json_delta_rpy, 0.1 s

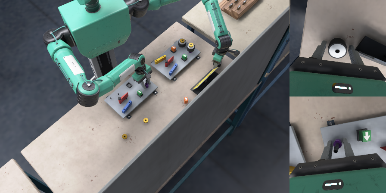R 387 112 911, 26 9 -96, 28 -96 -2, 31. L 458 577 874, -1 -1 -100, 51 -86 0, 64. Camera 1210 -255 2420, -44 19 -88, 48 87 -6

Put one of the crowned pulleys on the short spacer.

{"left": {"position": {"x": 0.3, "y": -0.3, "z": 0.1}, "rotation": {"roll": -0.1, "pitch": 0.1, "yaw": 0.0}, "grip": 0.41}}
